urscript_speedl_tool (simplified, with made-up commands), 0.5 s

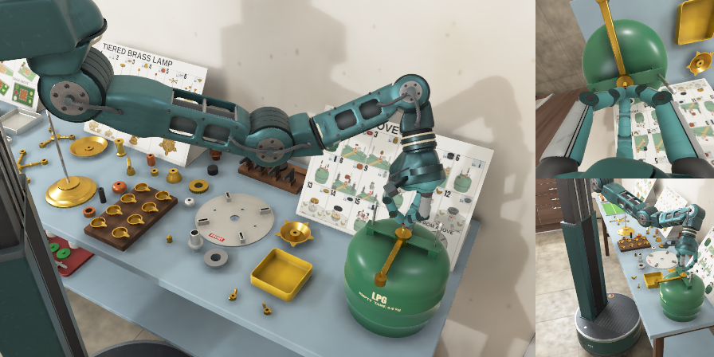R 273 672 757, 0 100 0, -28 0 96, 2, tips 0 -7 152, 9 5 152, -9 5 152. Base. Camera 928, 0 61 80, 100 0 0

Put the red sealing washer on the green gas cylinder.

speedl(in_tool([0.005, -0.002, 0.029, -0.02, -0.02, 0.00]), a=5)
rq_move(245)
set_thumb([0.000, 0.000, 0.000])
set_index([0.000, 0.000, 0.000])
set_middle([0.000, 0.000, 0.000])
set_base([0.000, 0.000, 0.000])
